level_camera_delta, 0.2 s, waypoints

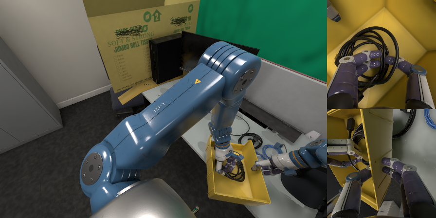R 400 624 223, -49 87 9, 86 50 -12, 0, tips 0 -9 144, 12 8 145, -12 8 145. L 286 659 232, 28 87 -41, -82 -1 -58, 6, tips 0 15 134, 12 -8 135, -12 -9 134. Camera 770, -1 72 69, 100 2 0

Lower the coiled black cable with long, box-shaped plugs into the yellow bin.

R497501496499500503500t500524486i500479489m500478488 L500500500500500500619t500557512i500436512m500436513
